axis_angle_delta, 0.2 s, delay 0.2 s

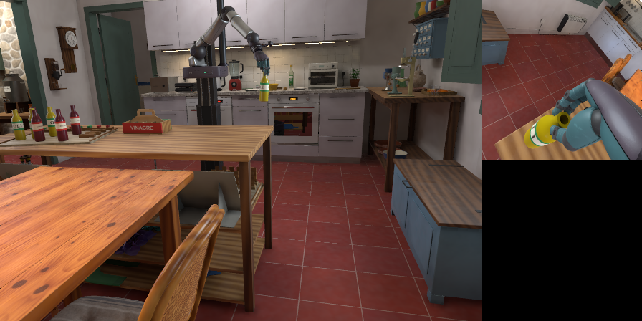R 431 552 1146, -2 7 -100, 86 51 1, 15, tips 15 29 124, 24 57 125, 5 60 124, -10 43 56, -22 42 51. Base. Camera 2453 867 1190, -94 -23 -27, -22 97 -4

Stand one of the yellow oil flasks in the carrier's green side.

position: 0.0 0.0 0.1; rotation: -0.88 -0.48 0.03 0.1; gripper: 0.0; thumb: 0.0 2.1 -0.7; index: -0.1 -0.7 -0.2; middle: 0.0 -1.4 -0.7; ring: 0.0 0.0 0.0; little: 0.1 -0.1 0.1
base: -0.3 -12.2 0.1
